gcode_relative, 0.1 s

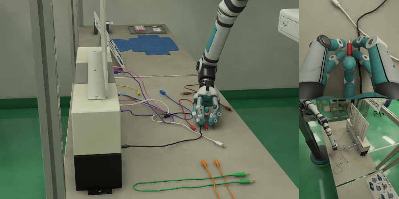R 321 -325 23, 15 74 -66, 47 -64 -61, 25, tips 0 -24 146, 23 -8 147, 9 13 146, 13 -17 93, -15 -5 146. Base. Camera 737 1249 716, -11 -93 -35, -99 12 0

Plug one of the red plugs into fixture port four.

G91 G1 X0.4 Y0.1 Z-3.5 A0.0 B0.0 C0.0 S25.3
